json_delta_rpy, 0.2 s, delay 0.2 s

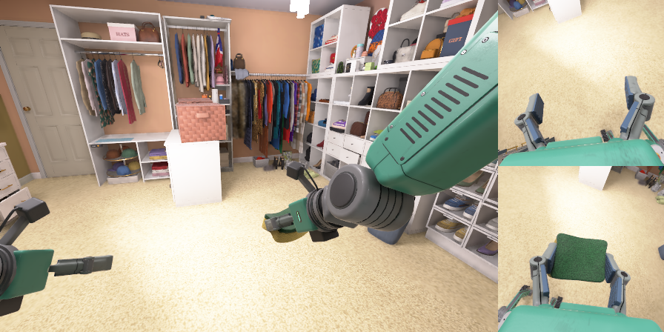R 489 -195 151, 75 13 -65, 17 -98 0, 71. L 486 216 130, 75 -13 -65, -17 -98 0, 116. Base. Head -14 20. Camera 134 -21 420, 91 -23 -35, -24 -97 0

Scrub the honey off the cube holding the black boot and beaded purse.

{"right": {"grip": 0.60}, "base": {"forward": 23.1, "left": -2.4, "turn_left": -1.2}}
